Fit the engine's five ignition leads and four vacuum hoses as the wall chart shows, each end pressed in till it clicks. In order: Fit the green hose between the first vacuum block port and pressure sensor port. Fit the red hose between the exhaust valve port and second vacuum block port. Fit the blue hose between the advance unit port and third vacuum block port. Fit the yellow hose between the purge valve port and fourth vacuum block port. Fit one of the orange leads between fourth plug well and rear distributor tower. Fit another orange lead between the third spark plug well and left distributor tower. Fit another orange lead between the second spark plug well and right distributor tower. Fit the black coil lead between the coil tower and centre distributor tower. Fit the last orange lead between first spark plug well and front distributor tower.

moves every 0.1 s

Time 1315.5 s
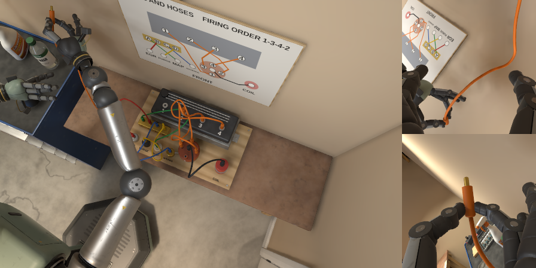C573 R381696405441483578547571552007t500488643i523577646m500512645r477578645e447728277 L360745373585530543448552568111t500565646i523397629m500436647r477397629e231730309

L509552478503493526500t500492499m500511499
L510549479503494527500t500494499m500511499
L509549479502495528500t500494500m500511500e538487546
L509550480501495528500t500494500m500511501e551482552
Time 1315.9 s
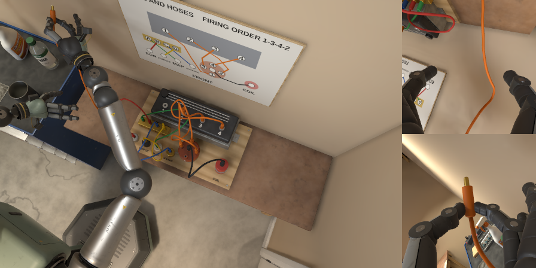C573 R382696405441483578547572552007t500488643i523577646m500512645r477578645e447728277 L364768365563559550427524564091t500558645i523397629m500449646r477397629e241727323

L509550482501496527500t500493500m500511501
L508551484501497522500t500492500m500512500
L507549486500497517500t500491500m500511500
L503544490499498510500t500491500m500511500
